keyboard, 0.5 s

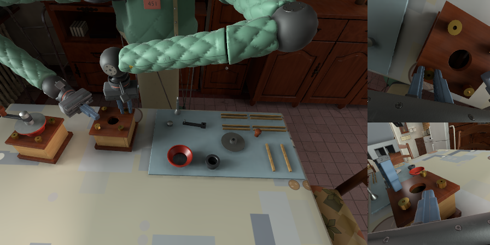R -306 605 553, 82 19 -54, -54 0 -84, 0. L -198 601 586, 0 100 0, -99 0 -16, 19. Base. Camera 716, 2 75 66, 100 -3 0

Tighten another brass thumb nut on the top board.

R> a1 L> e59 x10
